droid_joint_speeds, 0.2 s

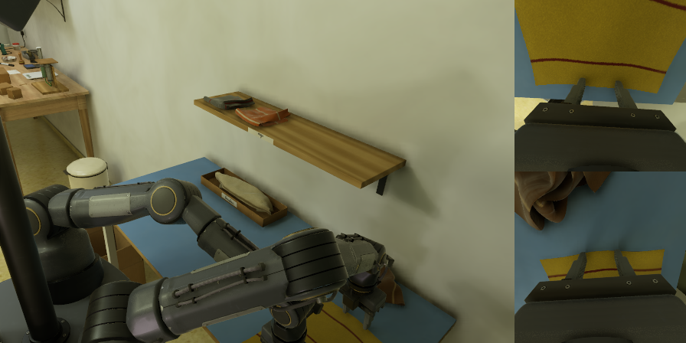R joints 32 50 26 77 -49 51 13, 584 -359 21, 16 0 -99, -2 -100 0, 52. L joints -56 90 23 40 -37 72 76, 329 -354 20, 3 0 -100, -2 -100 0, 55. Torso joints 522. Base. Camera -75 -664 784, 60 64 -48, 75 -66 6

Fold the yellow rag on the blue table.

[-0.02, 0.07, -0.06, -0.02, -0.04, -0.06, 0.03, 0.52, 0.00, 0.06, -0.03, -0.01, -0.01, -0.06, 0.00, 0.50, 0.000, 0.000, 0.000, 0.00]
